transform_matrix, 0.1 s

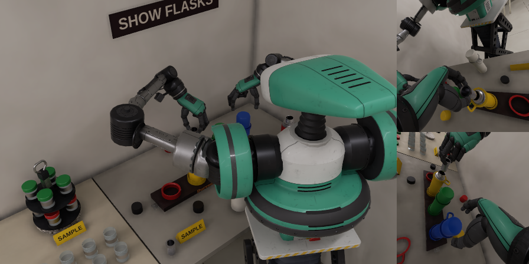R 541 35 272, 0 0 -100, 16 99 0, 77, tips 15 1 124, 24 92 126, 6 93 125, -10 40 66, -22 39 59. L 417 251 279, 0 0 -100, 48 88 0, 26, tips 15 -24 124, 24 -66 125, 6 -64 125, -10 -43 56, -22 -42 51. Base. Camera -723 358 1116, 80 -8 -60, -13 -99 -3
right matrix: -0.988 0.157 0.004 0.541 0.157 0.988 0.001 0.035 -0.003 0.002 -1.000 0.272; gripper: 0.077; thumb: 0.015 0.001 0.124; index: 0.024 0.092 0.126; middle: 0.006 0.093 0.125; ring: -0.010 0.040 0.066; little: -0.022 0.039 0.059
left matrix: -0.878 0.478 -0.003 0.417 0.478 0.878 -0.001 0.251 0.002 -0.002 -1.000 0.279; gripper: 0.026; thumb: 0.015 -0.024 0.124; index: 0.024 -0.066 0.125; middle: 0.006 -0.064 0.125; ring: -0.010 -0.043 0.056; little: -0.022 -0.042 0.051
base: 0.000 0.000 0.000

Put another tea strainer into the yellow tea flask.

right index: 0.024 0.093 0.125; middle: 0.006 0.092 0.125; little: -0.021 0.040 0.059
left matrix: -0.878 0.478 -0.012 0.417 0.478 0.878 -0.002 0.252 0.009 -0.008 -1.000 0.277; gripper: 0.012; thumb: 0.017 -0.035 0.122; index: 0.023 -0.060 0.124; middle: 0.006 -0.060 0.123
